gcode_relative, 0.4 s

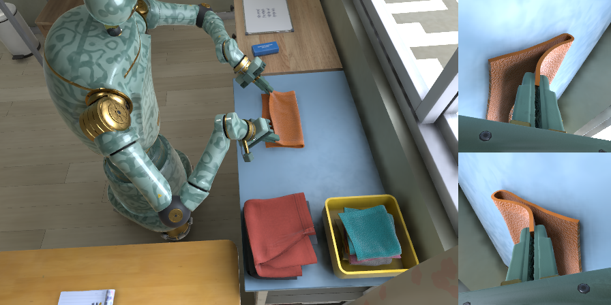R 585 -169 836, 72 21 -66, -67 -1 -74, 3. L 589 51 841, 70 -38 -61, 66 1 75, 3. Base. Camera 464 -781 1695, -3 55 -83, 100 -3 -6

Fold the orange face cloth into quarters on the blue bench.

T1 G91 G1 X-12.9 Y1.6 Z-7.0 A0.0 B0.0 C0.0 S1.2
T2 G91 G1 X-12.0 Y3.7 Z-6.9 A0.0 B0.0 C0.0 S0.7
